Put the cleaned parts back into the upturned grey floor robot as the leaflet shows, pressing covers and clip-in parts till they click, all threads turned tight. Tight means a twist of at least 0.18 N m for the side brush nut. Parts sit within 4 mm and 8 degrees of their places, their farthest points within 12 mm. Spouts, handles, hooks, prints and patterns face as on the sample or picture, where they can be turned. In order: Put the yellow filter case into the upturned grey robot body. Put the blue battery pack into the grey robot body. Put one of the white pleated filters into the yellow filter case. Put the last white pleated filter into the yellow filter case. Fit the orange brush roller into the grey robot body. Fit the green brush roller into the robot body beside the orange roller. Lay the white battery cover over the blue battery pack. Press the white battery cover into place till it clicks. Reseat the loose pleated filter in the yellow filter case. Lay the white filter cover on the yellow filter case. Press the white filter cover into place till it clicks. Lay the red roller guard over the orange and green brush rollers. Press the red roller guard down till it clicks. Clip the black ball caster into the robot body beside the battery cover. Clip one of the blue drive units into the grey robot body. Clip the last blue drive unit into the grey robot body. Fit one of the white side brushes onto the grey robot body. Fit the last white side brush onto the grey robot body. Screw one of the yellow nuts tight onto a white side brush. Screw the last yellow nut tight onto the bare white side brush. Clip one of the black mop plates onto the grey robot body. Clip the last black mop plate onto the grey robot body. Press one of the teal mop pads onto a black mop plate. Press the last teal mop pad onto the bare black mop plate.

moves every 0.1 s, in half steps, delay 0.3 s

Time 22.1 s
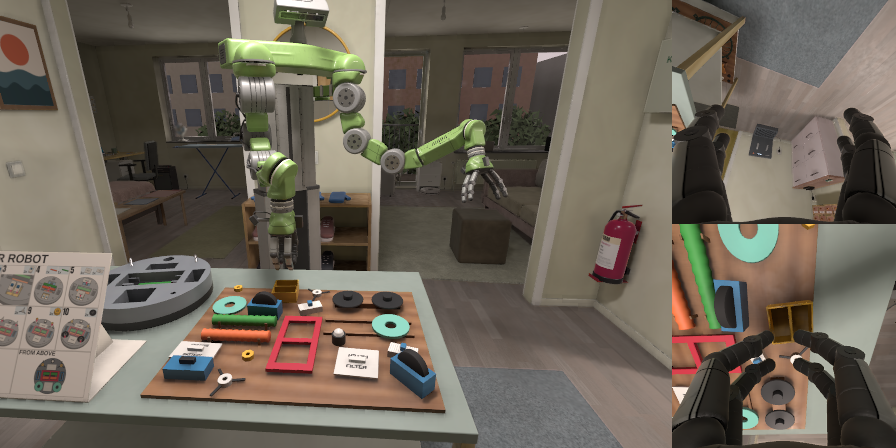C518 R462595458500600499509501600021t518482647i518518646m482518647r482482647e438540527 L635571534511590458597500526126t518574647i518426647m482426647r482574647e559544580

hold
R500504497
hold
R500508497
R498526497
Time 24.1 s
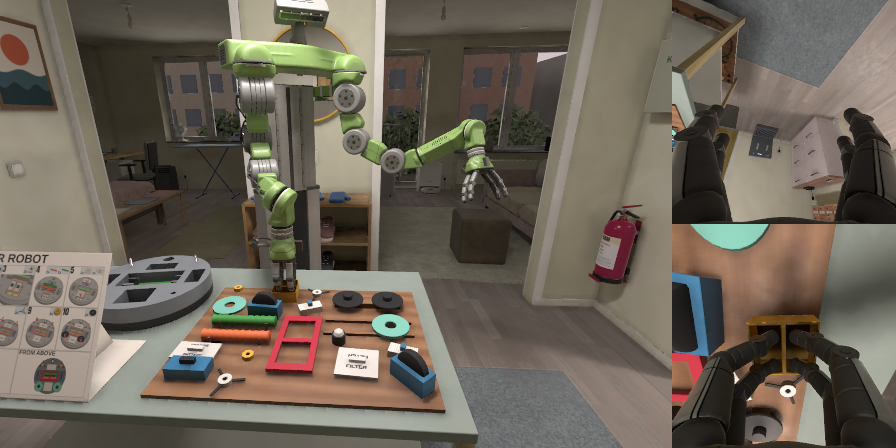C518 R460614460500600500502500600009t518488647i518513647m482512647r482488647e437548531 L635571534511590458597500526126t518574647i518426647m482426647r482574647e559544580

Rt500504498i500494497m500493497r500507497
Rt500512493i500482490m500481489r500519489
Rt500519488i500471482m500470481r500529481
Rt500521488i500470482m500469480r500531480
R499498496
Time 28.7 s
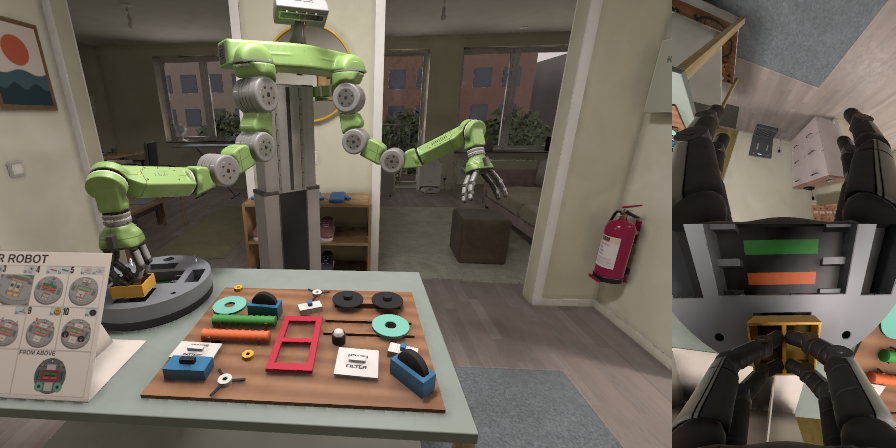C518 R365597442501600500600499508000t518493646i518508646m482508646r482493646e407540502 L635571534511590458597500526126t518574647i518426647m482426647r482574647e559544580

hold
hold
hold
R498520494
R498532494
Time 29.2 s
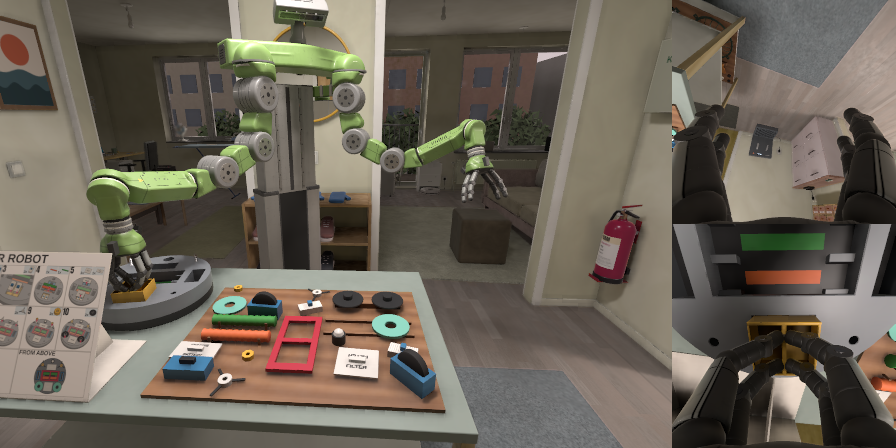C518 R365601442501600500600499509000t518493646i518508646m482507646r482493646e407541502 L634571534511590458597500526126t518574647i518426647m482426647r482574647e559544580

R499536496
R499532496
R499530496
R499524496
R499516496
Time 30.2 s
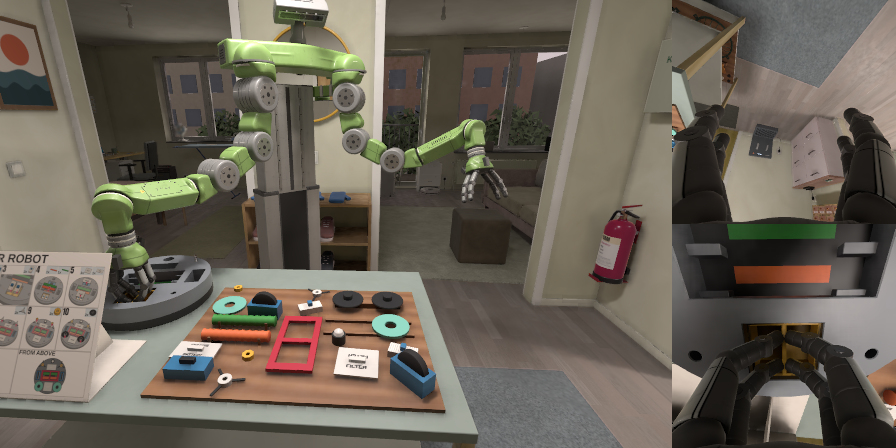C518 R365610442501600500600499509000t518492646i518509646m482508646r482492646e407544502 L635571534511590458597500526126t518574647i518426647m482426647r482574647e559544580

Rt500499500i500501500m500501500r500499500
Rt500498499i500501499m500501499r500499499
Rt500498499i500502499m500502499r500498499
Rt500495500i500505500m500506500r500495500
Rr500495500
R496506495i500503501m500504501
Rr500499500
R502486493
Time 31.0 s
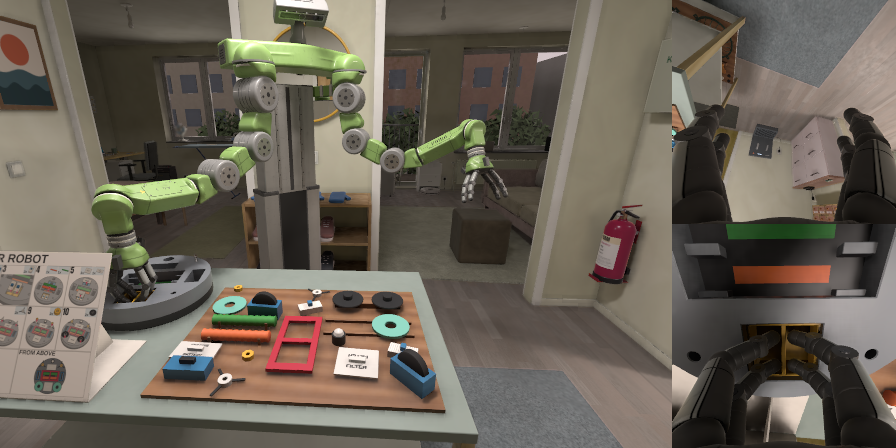C518 R365610442501600500600499509010t518487646i518513646m482513646r482487646e407544502 L635571534511590458597500526126t518574647i518426647m482426647r482574647e559544580

R511452492
R532434486497502500500
R560440480494504499500
R584458475492506499500
R597480469487506500500
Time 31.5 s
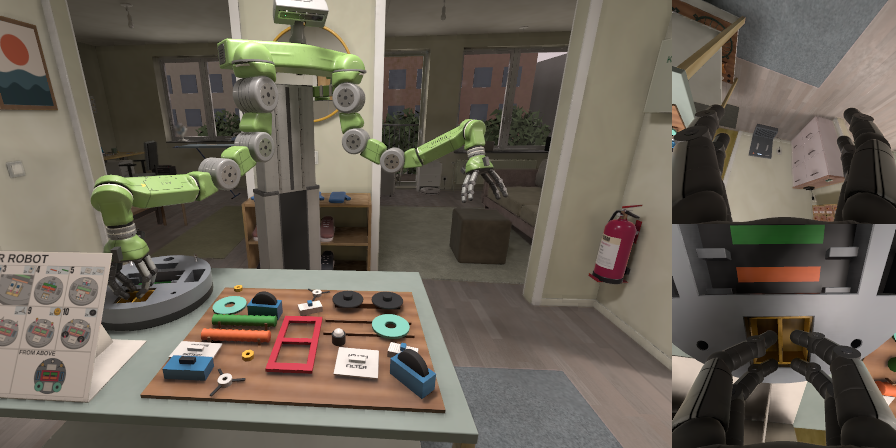C518 R367603441501600499600499509013t518485646i518515646m482515647r482485646e408543502 L634571534511590458597500526126t518574647i518426647m482426647r482574647e559544580

R602496463484508499500
R602504456486508498500
R595506443486508498500
R585506431484508499500
R573506417484508499500
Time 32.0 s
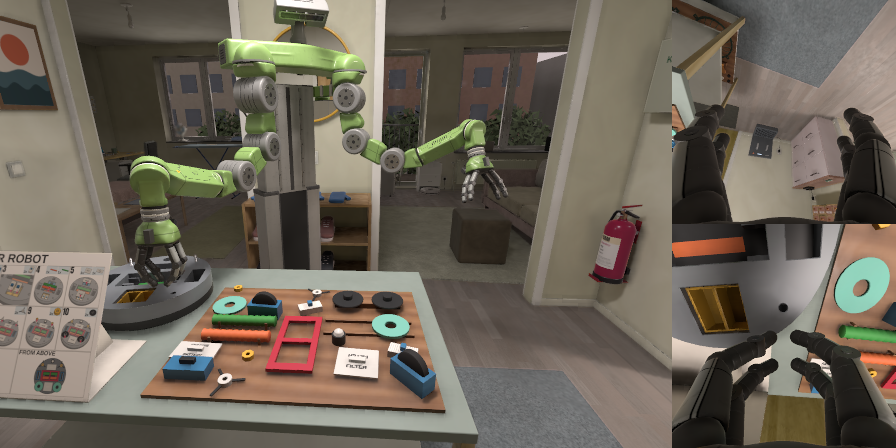C518 R392594434500599488600500502013t518485646i518515646m482515647r482485646e419545508 L635571534511590458597500526126t518574647i518426647m482426647r482574647e559544580

R559506405484506499500
R545506396483506500500
R530506390483508500500
R521510389483508500500
R517514390483508500500
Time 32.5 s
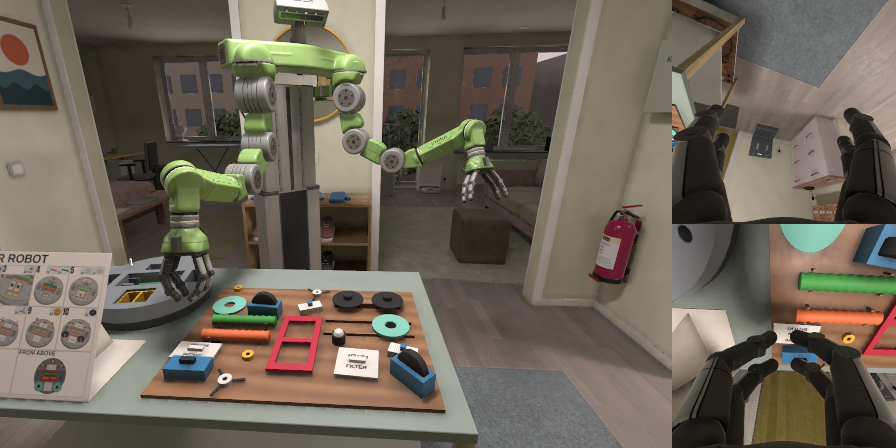C518 R412594413498597475600500496013t518485646i518515646m482515647r482485646e426547502 L635571534511590458597500526126t518574647i518426647m482426647r482574647e559544580

R515528404486506501500
R509548428
R505548456
R499526478497500500500
hold
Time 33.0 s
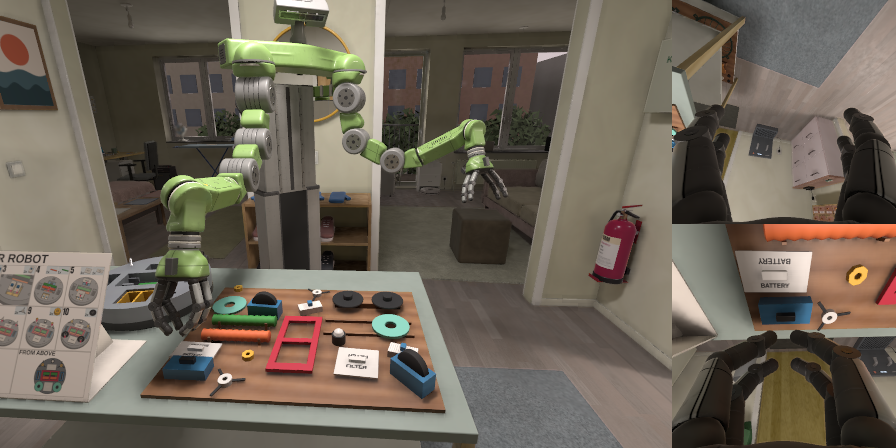C518 R419598387496593463599500489013t518485646i518515646m482515647r482485646e428541485 L635571534511590458597500526126t518574647i518426647m482426647r482574647e559544580

R496508495
hold
Rt500494500i500506500m500506500r500494500
Rt500488500i500512500m500511500r500488500
Rt500487500i500514500m500513500r500486500
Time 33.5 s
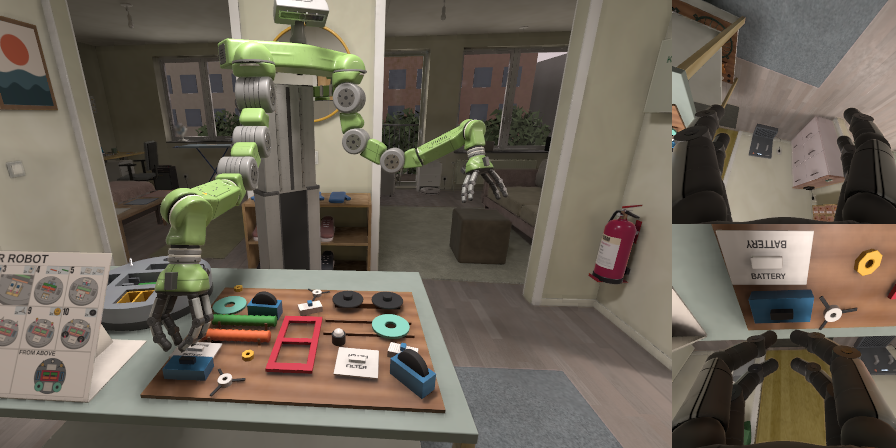C518 R419602384496592461599500489013t518485646i518515646m482515647r482485646e428540481 L635571534511590458597500526126t518574647i518426647m482426647r482574647e559544580

Ri500510500r500490500
Rt500496500
hold
R500518493
R497540492
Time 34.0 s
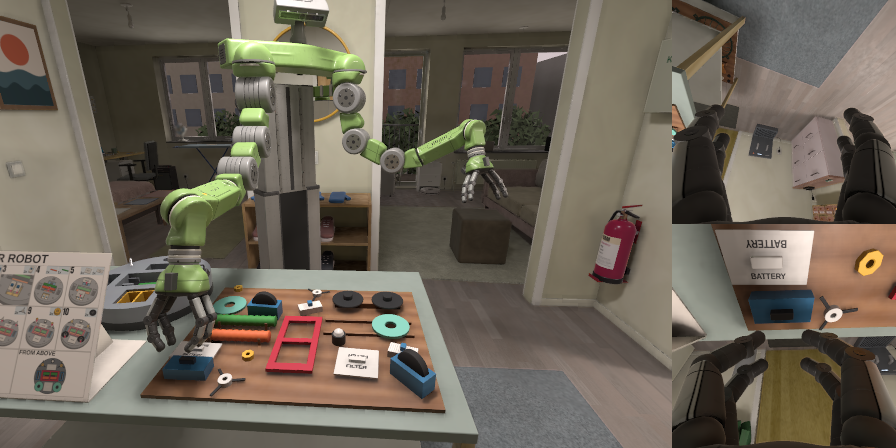C518 R419602384496592461599500489040t518472646i518528647m482528647r482472646e428540481 L635571534511590458597500526126t518574647i518426647m482426647r482574647e559544580

R497554492500498500500
R497554492
R498540491
hold
hold
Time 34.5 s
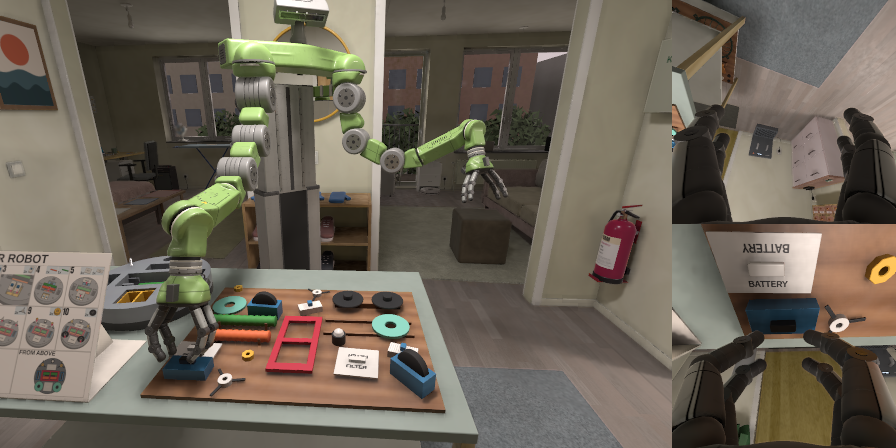C518 R419609384496592461599500490042t518471646i518529646m482529647r482471646e428540481 L635571534511590458597500526126t518574647i518426647m482426647r482574647e559544580

hold
hold
hold
hold
R500512487i500500501
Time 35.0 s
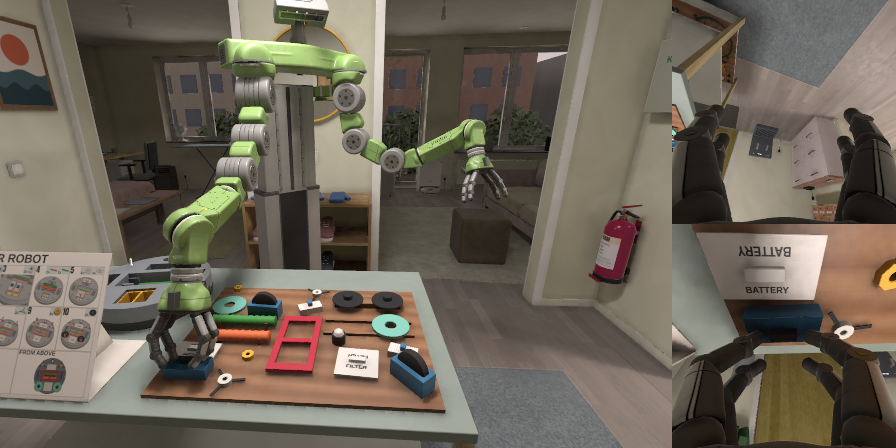C518 R419612384496592461599500490042t518471646i518529646m482529647r482471646e428540480 L635571534511590458597500526126t518574647i518426647m482426647r482574647e559544580

R501512484
hold
hold
R498514491i500502501
hold
Rt500502500i500498500m500497499r500502500
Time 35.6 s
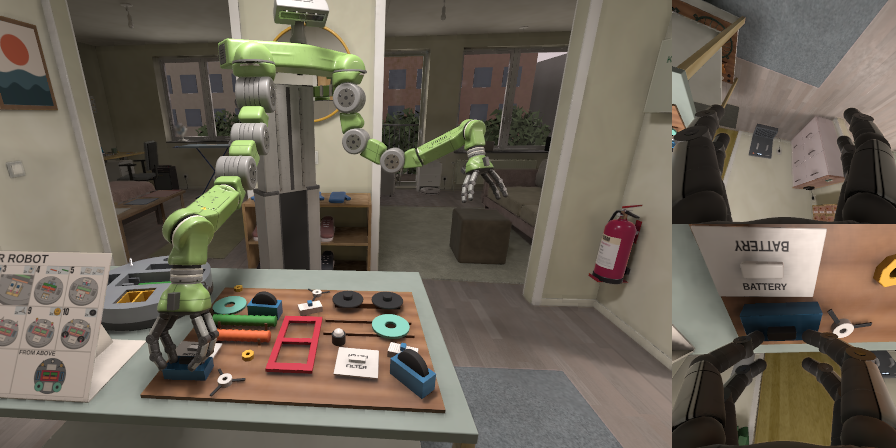C518 R419612383496592461599500490041t518471646i518528646m482529647r482471646e428539479 L635571534511590458597500526126t518574647i518426647m482426647r482574647e559544580

Rt500508500i500492500m500491499r500508500
Rt500511500i500488500m500488500r500512500
Rt500511500i500488500m500489500r500512500
Rt500502499i500498499m500498499r500502499
Rt500507497i500490496m500493497r500507497
Rt500513494i500482492m500486493r500514493
Rt500516494i500479491m500483492r500517492
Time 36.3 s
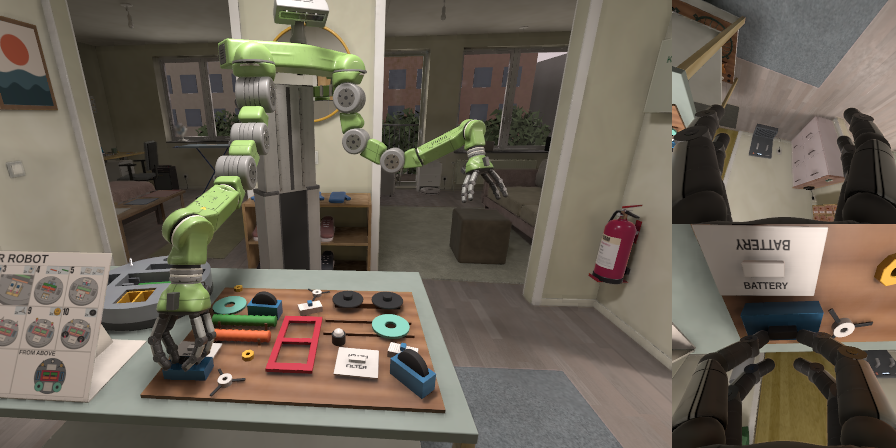C518 R419611383496592461599500490028t518478647i518521647m482518647r482482647e428539479 L635571534511590458597500526126t518574647i518426647m482426647r482574647e559544580

R500506493t500517494i500477491m500486494r500514494
R499478496m500493498r500507498
R499442498t500515496i500481494m500497500r500503500
R496416511t500513496i500483494m500499500r500501500
R490410530t500514496i500480493m500496499r500504499e502512553 Le503500508
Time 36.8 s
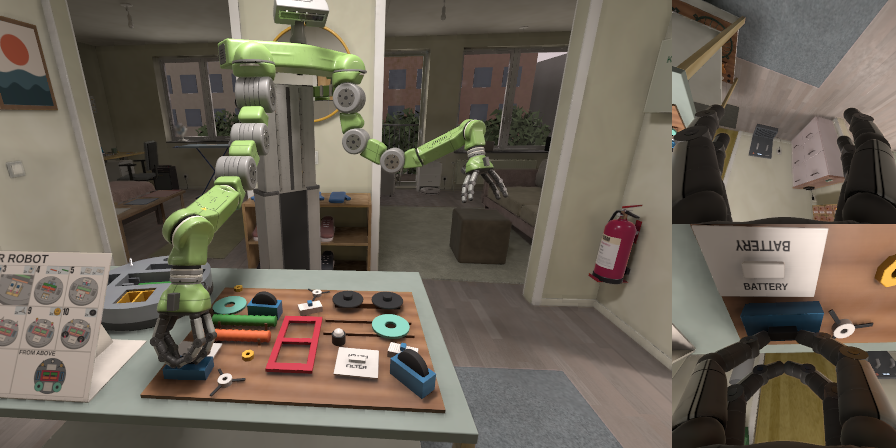C518 R419611383496592462599500490026t518479646i518520646m482506640r482494640e428539479 L635571534511590458597500526126t518574647i518426647m482426647r482574647e559544580

R482426556500498500500t500515494i500477491m500494497r500506497
R477448575500496500500t500516494i500476491m500493497r500508497
R471476592503494500500
R469490598503494500500r500507497
R466500601503496500500
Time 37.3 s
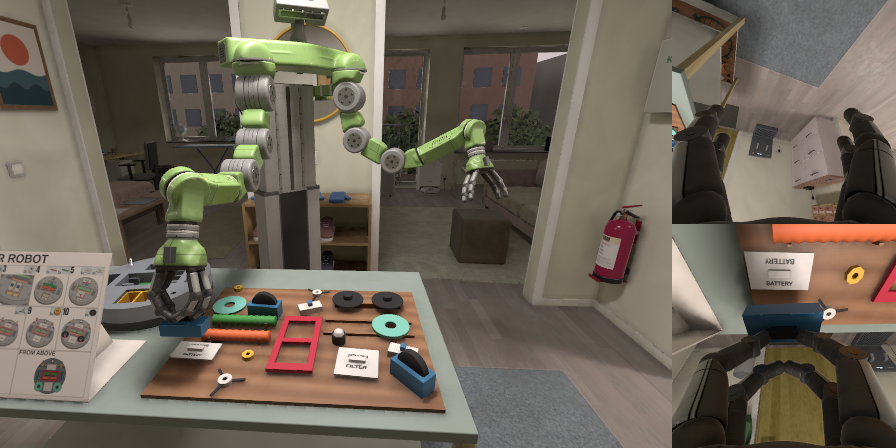C518 R416591393496592460600500491026t518479647i518521646m482506642r482494642e427542489 L635571534511590458597500526126t518574647i518426647m482426647r482574647e559544580

R463502600500496500500
R459504598500494500500
R455504599503494500500
R451504597503496500500
R445504594503496500500
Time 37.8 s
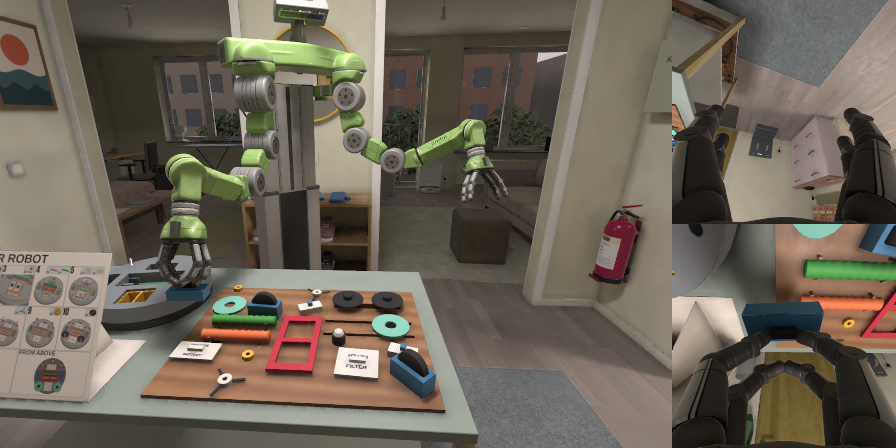C518 R408588421498592460600500496026t518479647i518521646m482506642r482494642e427551512 L635571534511590458597500526126t518574647i518426647m482426647r482574647e559544580

R440504590503494500500
R438502587501494502500
R432504586501496502500
R427504583503496500500
R423504578503494500500
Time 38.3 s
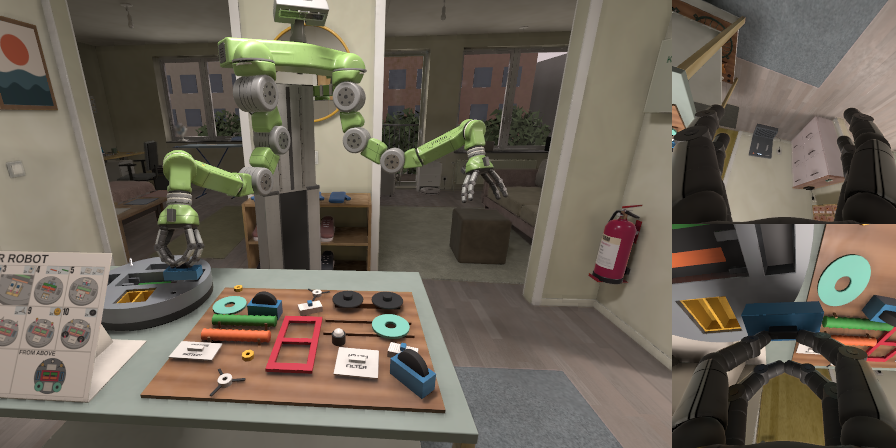C518 R393588447501592460600500501026t518479647i518521646m482506642r482494642e429554531 L635571534511590458597500526126t518574647i518426647m482426647r482574647e559544580

R421504575501494502500
R420504573501494502500
R424510572
R438528557503498500500
R458542537
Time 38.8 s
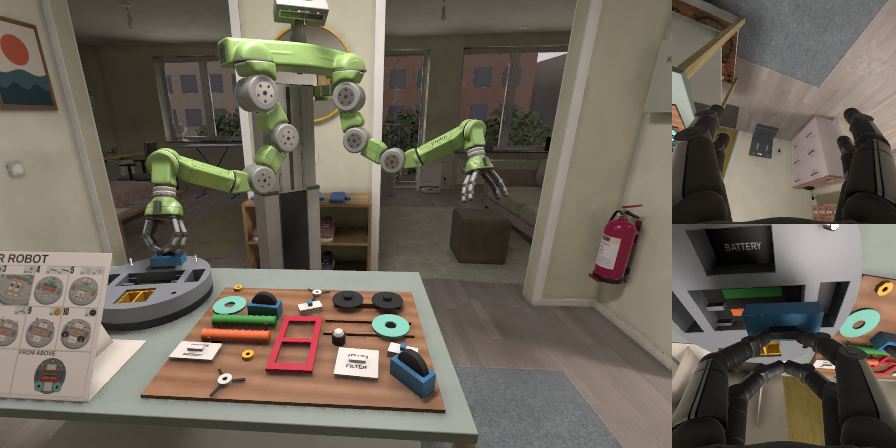C518 R374588469503592460600500506026t518479647i518521646m482506642r482494642e430553537 L635571534511590458597500526126t518574647i518426647m482426647r482574647e559544580

R479532518
R492512503501500502500
hold
hold
hold
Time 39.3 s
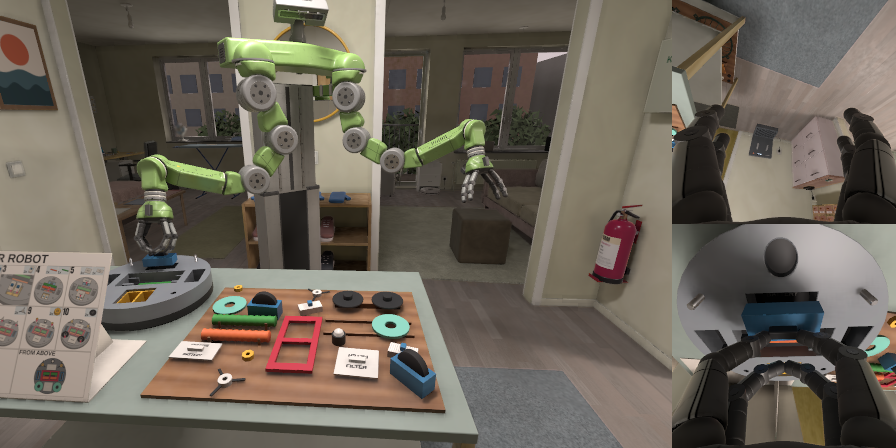C518 R362594481503592460600500508026t518479647i518521646m482506642r482494642e427553536 L634571534511590458597500526126t518574647i518426647m482426647r482574647e559544580

hold
hold
R497502500
hold
hold
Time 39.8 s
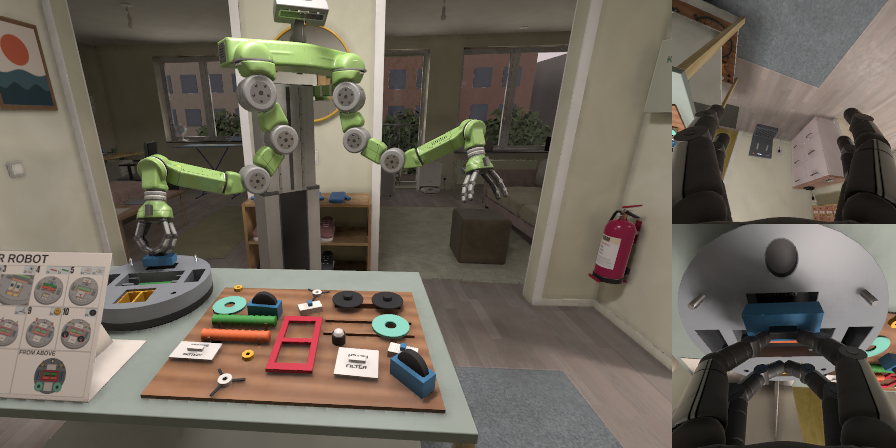C518 R362594481503592461600500508026t518479647i518521646m482506642r482494642e427553536 L635571534511590458597500526126t518574647i518426647m482426647r482574647e559544580

R499504496
hold
R499504496503500500500
R499506496506500501500
R499508496507502502500
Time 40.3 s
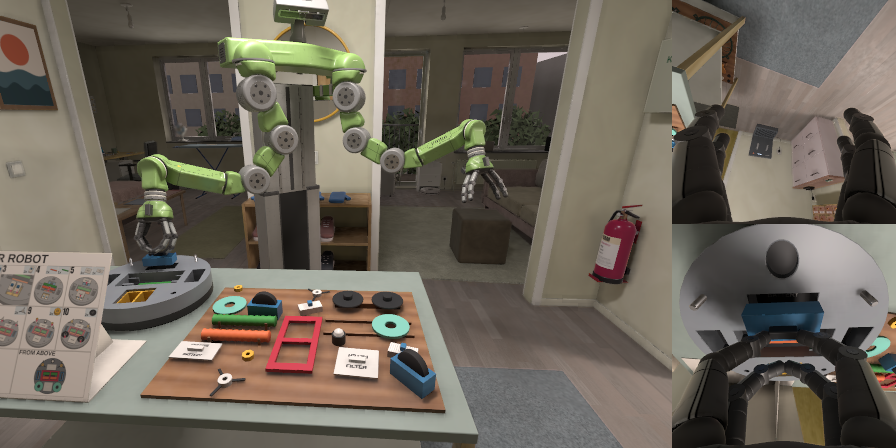C518 R362594481503592461600500508026t518479647i518521646m482506642r482494642e427553536 L635571534511590458597500526126t518574647i518426647m482426647r482574647e559544580

R499510496507502502500
R500510497508502501500
R499508496508502501500
R499508496
R499506496503500500500
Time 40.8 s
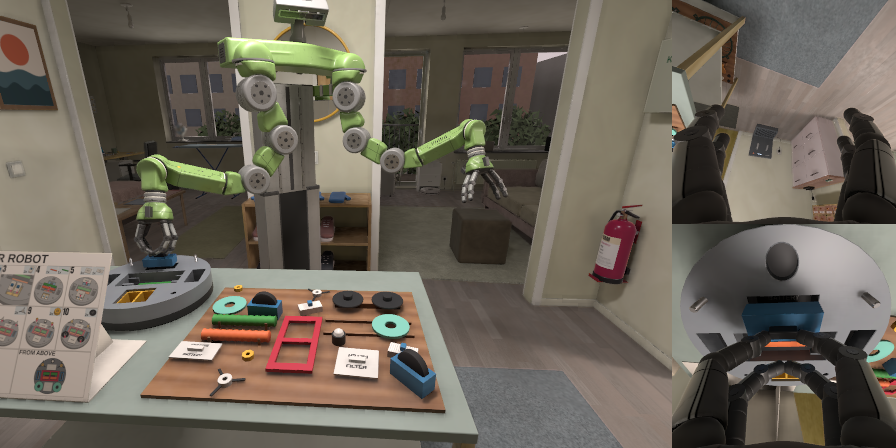C518 R362595481501594465600501507026t518479647i518521646m482506642r482494642e426553536 L635571534511590458597500526126t518574647i518426647m482426647r482574647e559544580

hold
hold
hold
R499504498503500500500
R499506498
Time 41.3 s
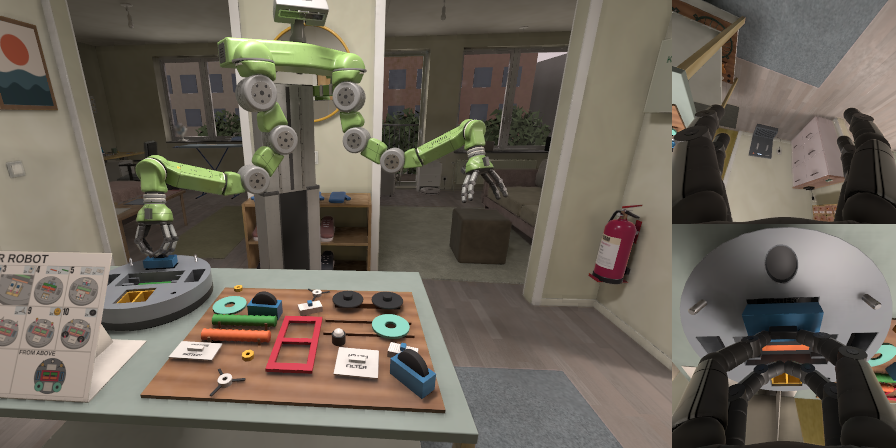C518 R362596481501595468600501506026t518479647i518521646m482506642r482494642e426553536 L634571534511590458597500526126t518574647i518426647m482426647r482574647e559544580

R499512498503502500500
R499518498
R500522497
R499520496
R499518498
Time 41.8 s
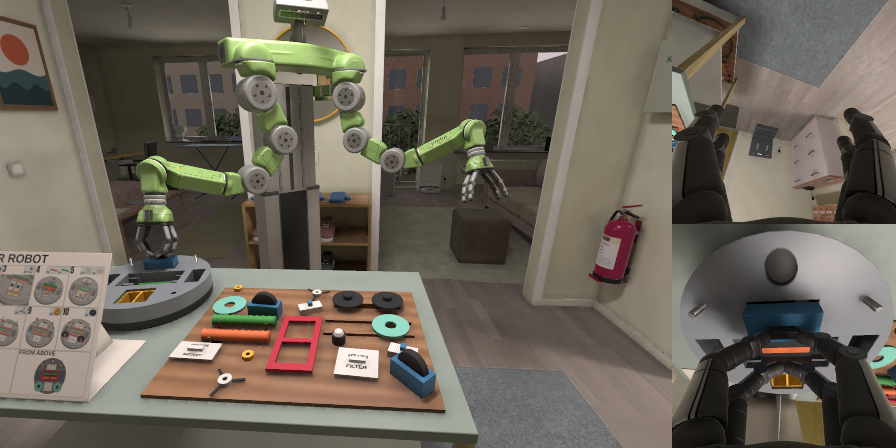C518 R362597481500595470600502505026t518479647i518521646m482506642r482494642e426553536 L635571534511590458597500526126t518574647i518426647m482426647r482574647e559544580

R499514498
hold
hold
R499524498
R499540498
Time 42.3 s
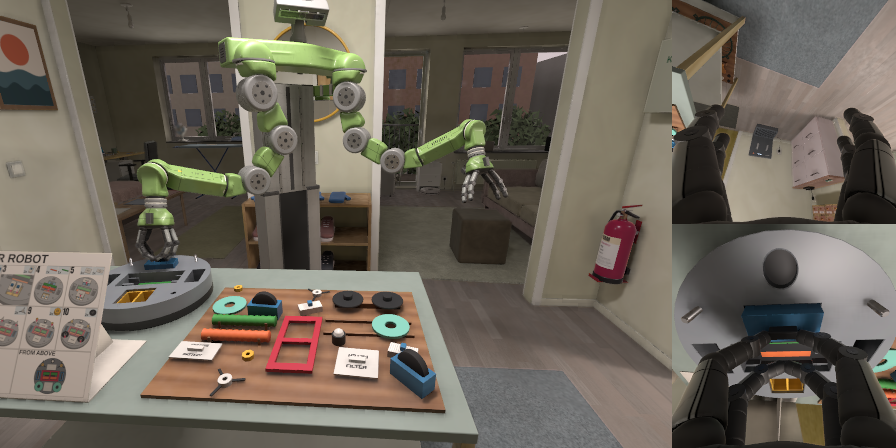C518 R362599481500595470600502505026t518479647i518521646m482506642r482494642e426554536 L635571534511590458597500526126t518574647i518426647m482426647r482574647e559544580

R499548498
R500548497
R500542497
R500534497
R500528497
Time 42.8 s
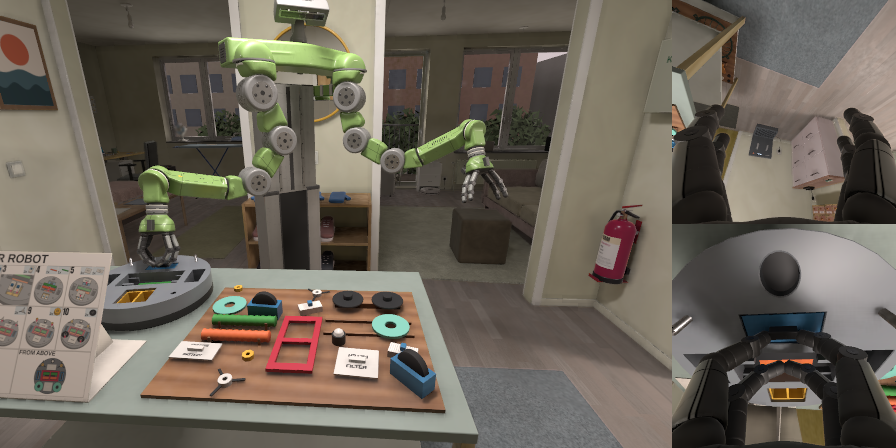C518 R362605481500595470600502505026t518479647i518521646m482506642r482494642e427555536 L635571534511590458597500526126t518574647i518426647m482426647r482574647e559544580

hold
hold
hold
Rt500513496i500483495m500495498r500505498
R500528497t500504499i500494499m500498499r500502499
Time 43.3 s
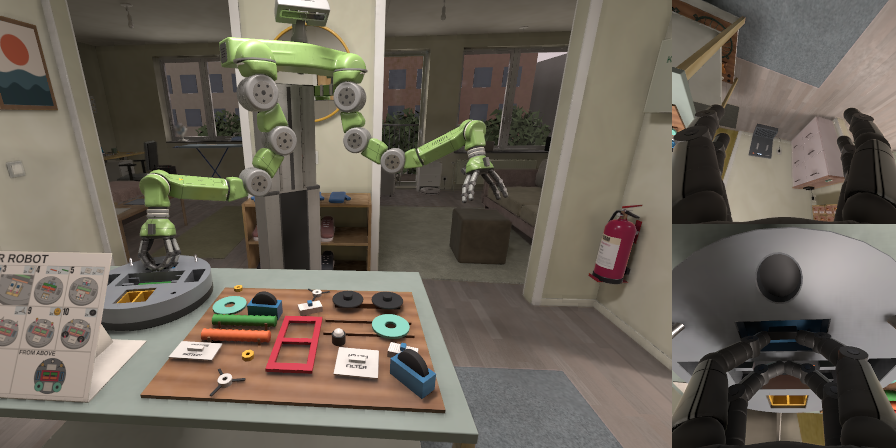C518 R362608481499595470600502505025t518479647i518520645m482506642r482494642e427556536 L635571534511590458597500526126t518574647i518426647m482426647r482574647e559544580

Rt500499500i500500501m500501500r500499500
Rt500498500i500501500m500501500
Rt500497500m500502500r500498500
Rt500496501i500502501m500503501r500497501
Rt500495501i500503501m500504501r500496501
Rt500494501i500504502m500505501r500495501
R503520498t500493502m500506502r500495502
R508492494t500493502i500505503r500495502
R518458487t500494502m500505502r500495502
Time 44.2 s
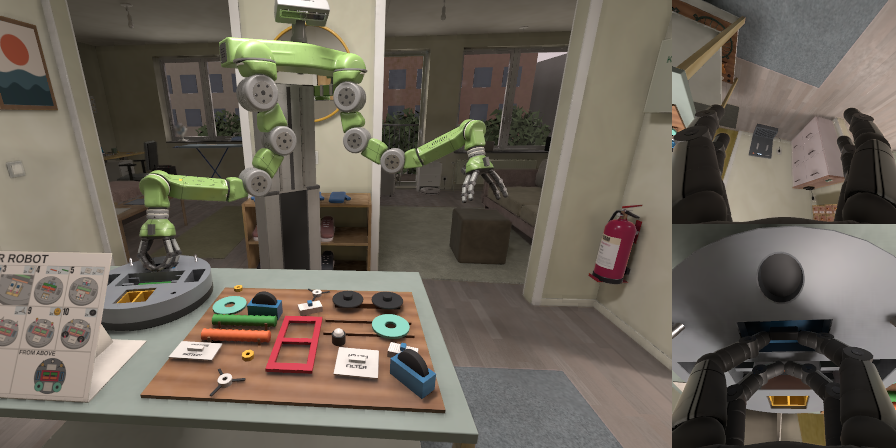C518 R362608481499595470600502505028t518478645i518522644m482507641r482493641e427556536 L635571534511590458597500526126t518574647i518426647m482426647r482574647e559544580

R538438474500498500500t500499500i500501501m500505502r500494502
R562442466503496500500t500504500i500498500m500508503r500491503
R580462457507494500500m500509503r500491503
R588484451509494498500m500508502r500493502
R590498447509494498500r500495501
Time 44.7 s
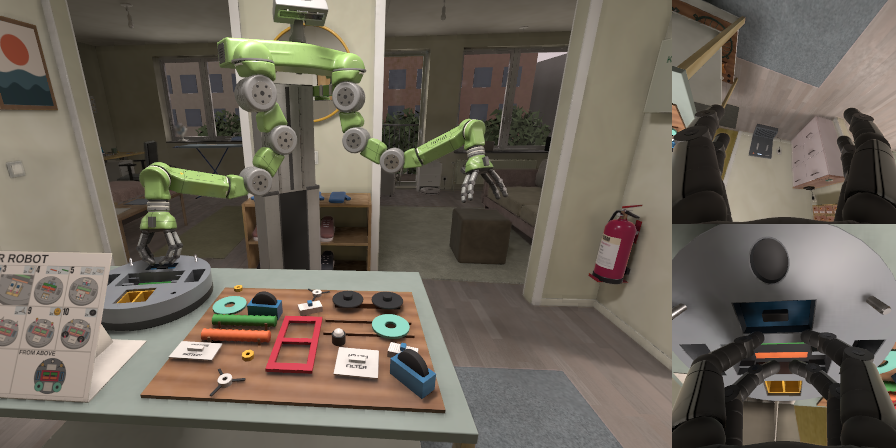C518 R366600479500595470600502505039t518471647i518526647m482513643r482486643e429554537 L634570534512590458597500526126t518574647i518426647m482426647r482574647e559544580

R592506446509494498500m500503501
R593508447507492500500
R593506450506492498500
R594504452506494498500
R597504452507494500500
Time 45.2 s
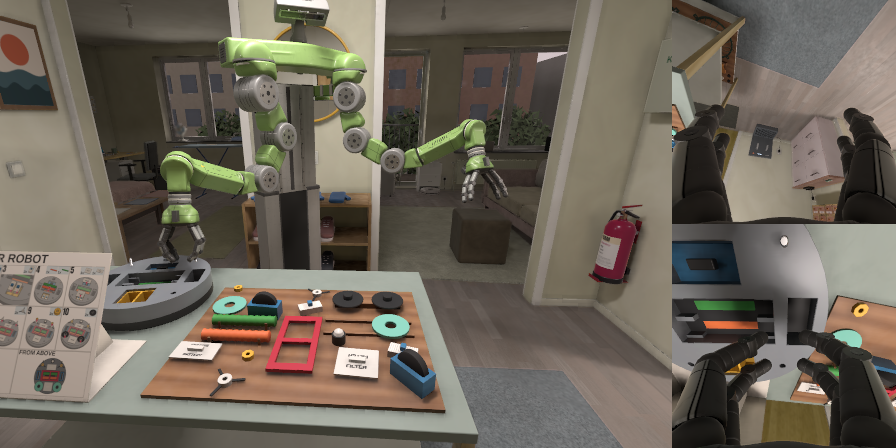C518 R390594467500597478599502511033t518475647i518525646m482523646r482476646e432553538 L635571534511590458597500526126t518574647i518426647m482426647r482574647e559544580

R598506454507494500500
R596506455506494498500
R596506458506494498500
R597506459507494500500
R600504463507494500500
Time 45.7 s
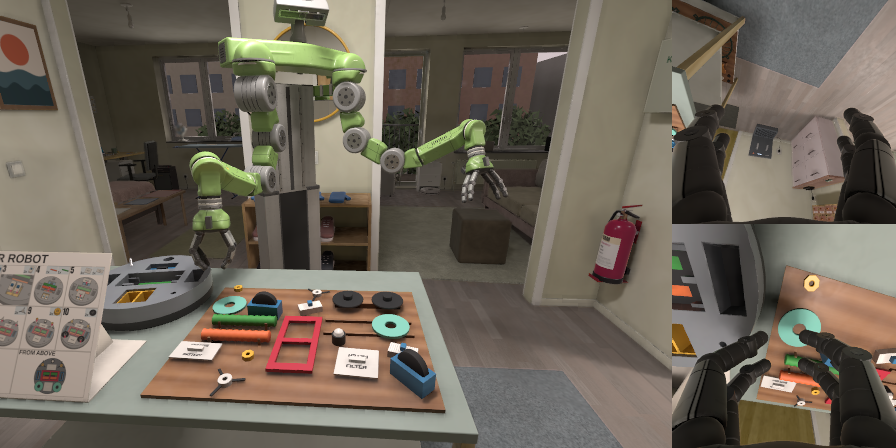C518 R417594455500599484599502517033t518475647i518524646m482524646r482476646e432553534 L635571534511590458597500526126t518574647i518426647m482426647r482574647e559544580

R601504464507494500500
R602506466507494500500
R602506469507494500500
R602506469507494500500
R599508468507494500500
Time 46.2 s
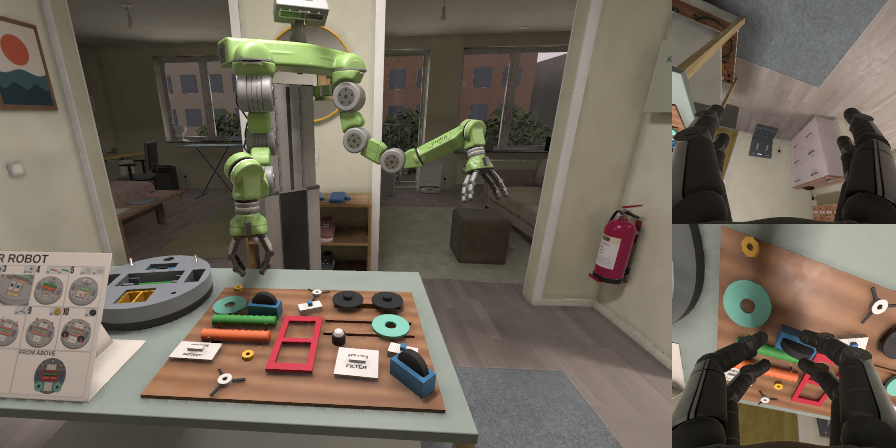C518 R444594445500600491598502522033t518475647i518524646m482524646r482476646e435552522 L635571534511590458597500526126t518574647i518426647m482426647r482574647e559544580

R596520471507494500500
R584536475506496498500
R557554480503498498500
R530562487
R511544492
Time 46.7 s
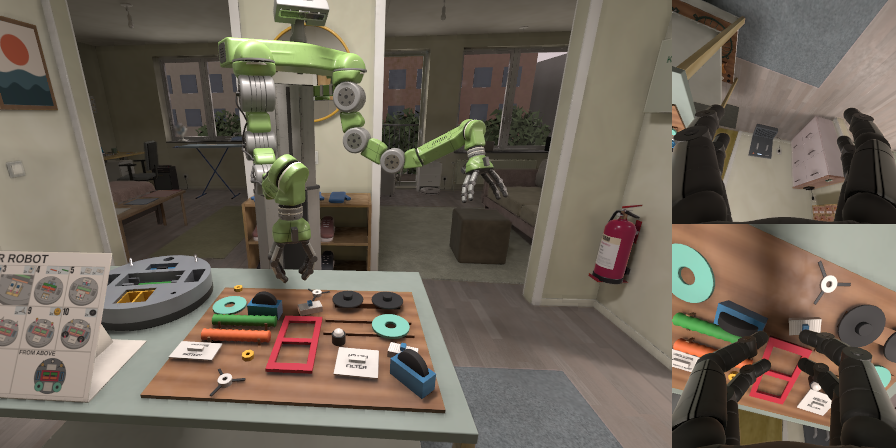C518 R471595439499600499596501527033t518475647i518524646m482524646r482476646e445548508 L635571534511590458597500526126t518574647i518426647m482426647r482574647e559544580

R501520494
hold
hold
R499528496t501504499i500498500m500497500r500502500
R499550496t501505499i500495500m500496500r500504500
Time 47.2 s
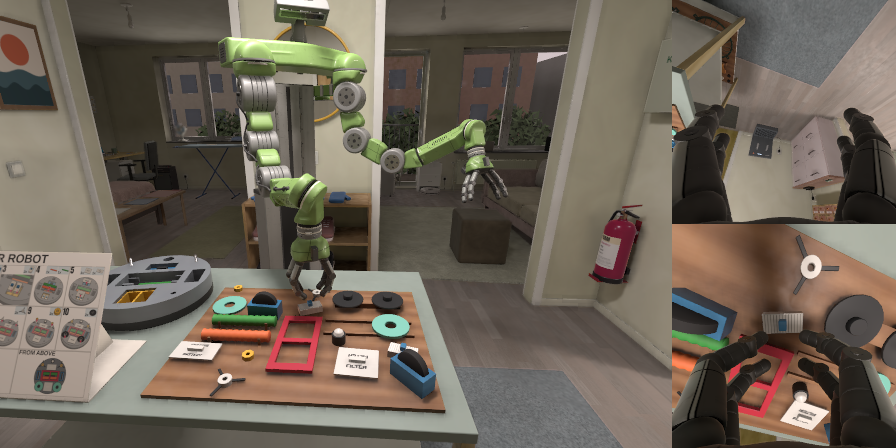C518 R480605436500600500596500528033t518475647i518524646m482524646r482476646e449550504 L635571534511590458597500526126t518574647i518426647m482426647r482574647e559544580

R499552496
R499544496t500504499i500495499m500495499r500505499
R501528494t500501500i500499500m500499500r500501500
Rt500503499i500494498m500494498r500505498
Rt500499501i500501501m500501501r500499501
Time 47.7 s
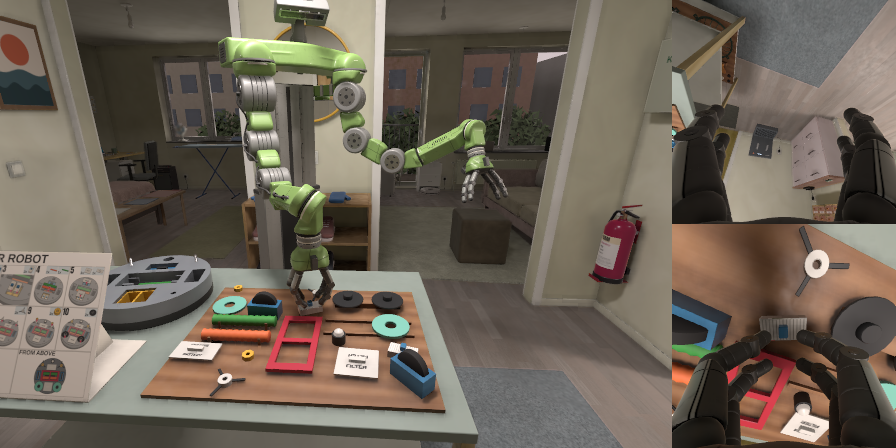C518 R480612436500600500596500528025t519480646i518521646m482521646r482479646e449551504 L635571534511590458597500526126t518574647i518426647m482426647r482574647e559544580

Rr500499501
Ri500503501m500503501
hold
hold
R502506496
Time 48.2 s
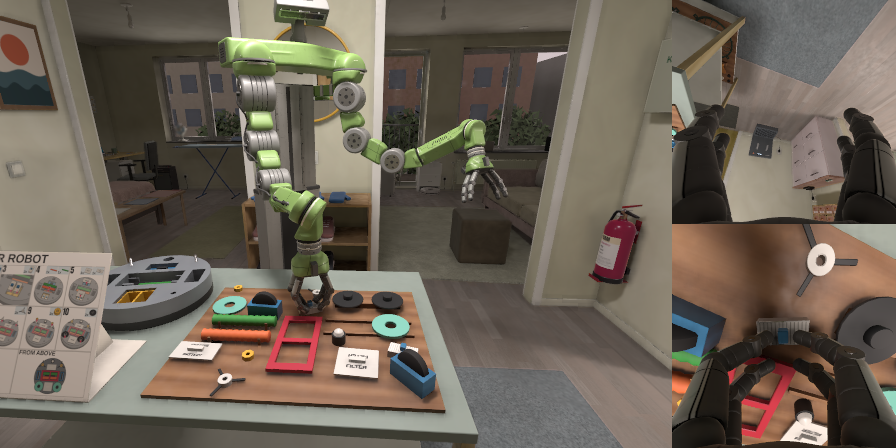C518 R480615436500600500596500528023t519480647i518519647m482519647r482481646e449552504 L635571534511590458597500526126t518574647i518426647m482426647r482574647e559544580

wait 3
Rt500505500i500495500m500495500r500505500
hold
Rt500505500i500495500m500495500r500505500
Rt500505500i500495500m500495500r500505500
Rt500505500i500495500m500495500r500505500
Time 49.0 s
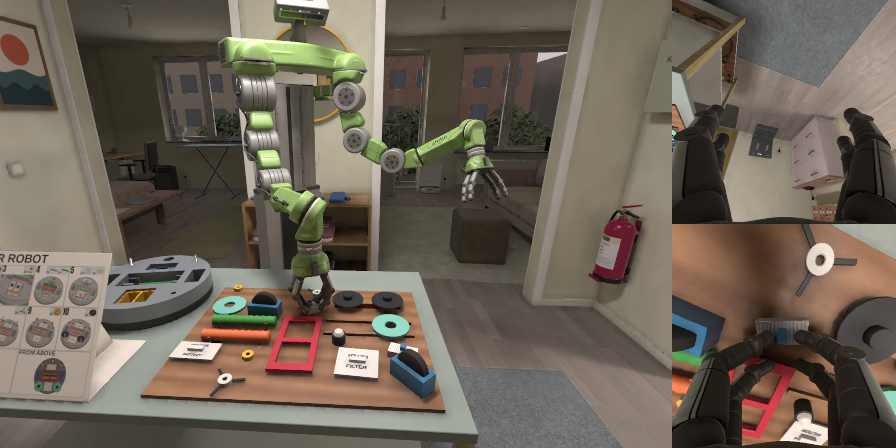C518 R480615436500600500596500528019t519483647i518518647m482518647r482482647e449552504 L635571534511590458597500526126t518574647i518426647m482426647r482574647e559544580

Rt500501500i500499500m500499500r500501500
Rt500504498i500493498m500494498r500506498
Rt500508496i500488495m500489495r500510495
Rt500511495i500485493m500486494r500513494
hold
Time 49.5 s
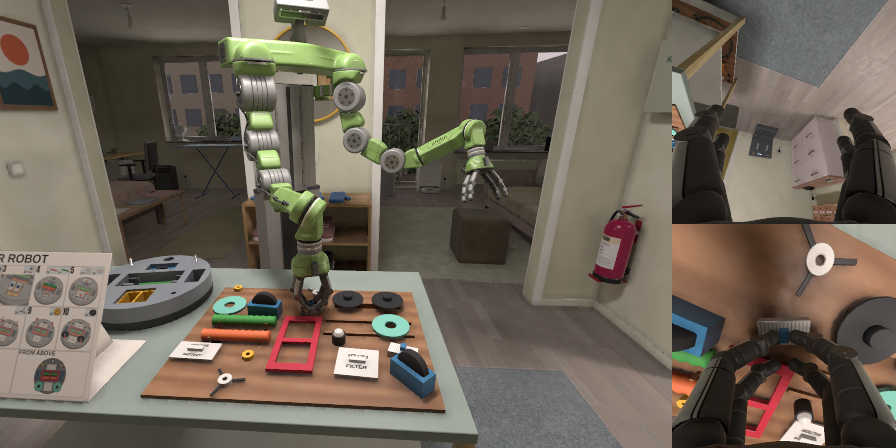C518 R480615436500600500596500528010t519487647i518513647m482512647r482488646e449552504 L635571534511590458597500526126t518574647i518426647m482426647r482574647e559544580

R499488496i500486494r500509497
R499458496
R496434495
R488420497
R473422498503496500500
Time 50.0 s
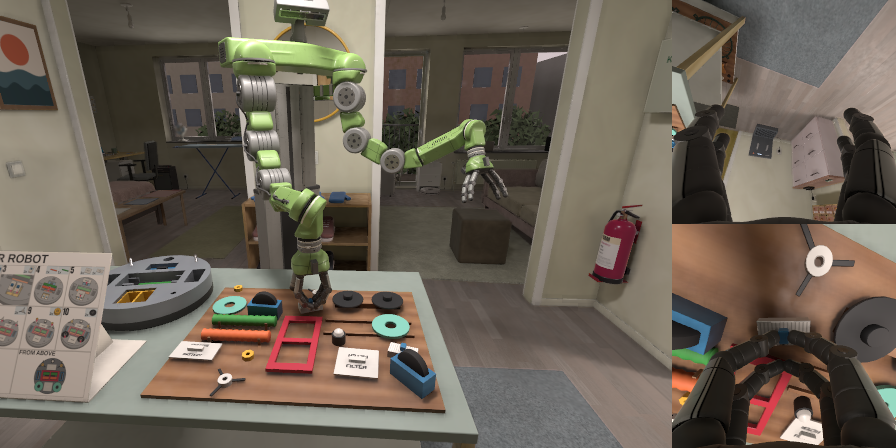C518 R480613436500600500596500528007t519489646i518511646m482506644r482494644e449552504 L635571534511590458597500526126t518574647i518426647m482426647r482574647e559544580

R455432496503492500500
R440452497501484502500
R436472498501472502500
R427488500501466502500
R414496499503464500500
